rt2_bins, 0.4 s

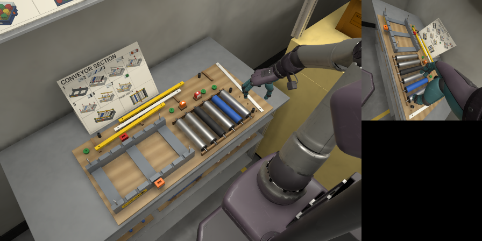R 360 -228 296, -3 -3 -100, 75 66 -4, 63, tips 15 9 124, 23 88 126, 6 86 125, -10 40 65, -22 39 59. Base. Camera 8 420 1130, 44 -33 -83, -61 -79 -1

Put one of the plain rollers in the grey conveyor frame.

0 161 181 84 126 130 176 96 128 129 128 128 125 127 128 127 128 128 128 129 128 128 128 128 128 128
